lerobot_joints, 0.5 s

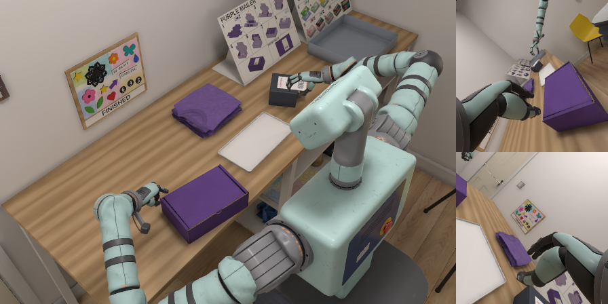R joints 36 101 -62 92 11 37 55, 483 -446 964, 40 28 -87, 72 50 49, 36, tips 13 15 104, 18 63 105, 3 64 105. L joints 29 57 -13 107 123 -79 -22, 456 220 969, 9 -31 -95, -27 91 -32, 9, tips 14 -39 104, 17 -80 107, 4 -41 105. Torso joints 257. Base. Camera -203 622 1974, 47 -49 -73, -72 -69 0
{"right_j1.pos": 36.0, "right_j2.pos": 100.6, "right_j3.pos": -62.1, "right_j4.pos": 91.8, "right_j5.pos": 11.4, "right_j6.pos": 37.2, "right_j7.pos": 55.3, "right_grip.pos": 45, "right_thumb_x.pos": 12.6, "right_thumb_y.pos": 15.0, "right_thumb_z.pos": 104.3, "right_index_x.pos": 17.9, "right_index_y.pos": 63.1, "right_index_z.pos": 104.9, "right_middle_x.pos": 3.4, "right_middle_y.pos": 64.0, "right_middle_z.pos": 104.9, "left_j1.pos": 28.8, "left_j2.pos": 57.0, "left_j3.pos": -12.7, "left_j4.pos": 107.3, "left_j5.pos": 123.1, "left_j6.pos": -78.7, "left_j7.pos": -21.8, "left_grip.pos": 11, "left_thumb_x.pos": 13.7, "left_thumb_y.pos": -39.2, "left_thumb_z.pos": 104.0, "left_index_x.pos": 17.3, "left_index_y.pos": -79.8, "left_index_z.pos": 106.9, "left_middle_x.pos": 3.5, "left_middle_y.pos": -41.2, "left_middle_z.pos": 105.3, "t1.pos": 257.0, "forward.pos": 0.0, "left.pos": 0.0, "turn_left.pos": 0.0}

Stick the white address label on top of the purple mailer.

{"right_j1.pos": 36.1, "right_j2.pos": 100.7, "right_j3.pos": -62.1, "right_j4.pos": 92.2, "right_j5.pos": 11.4, "right_j6.pos": 36.8, "right_j7.pos": 55.5, "right_grip.pos": 45, "right_thumb_x.pos": 12.7, "right_thumb_y.pos": 14.7, "right_thumb_z.pos": 104.3, "right_index_x.pos": 17.8, "right_index_y.pos": 63.3, "right_index_z.pos": 104.9, "right_middle_x.pos": 3.4, "right_middle_y.pos": 64.2, "right_middle_z.pos": 105.0, "left_j1.pos": 28.7, "left_j2.pos": 57.1, "left_j3.pos": -12.6, "left_j4.pos": 107.1, "left_j5.pos": 123.4, "left_j6.pos": -78.8, "left_j7.pos": -22.1, "left_grip.pos": 14, "left_thumb_x.pos": 12.5, "left_thumb_y.pos": -39.4, "left_thumb_z.pos": 103.7, "left_index_x.pos": 18.2, "left_index_y.pos": -85.1, "left_index_z.pos": 106.0, "left_middle_x.pos": 3.5, "left_middle_y.pos": -40.6, "left_middle_z.pos": 105.3, "t1.pos": 257.0, "forward.pos": 6.9, "left.pos": -119.6, "turn_left.pos": 0.1}
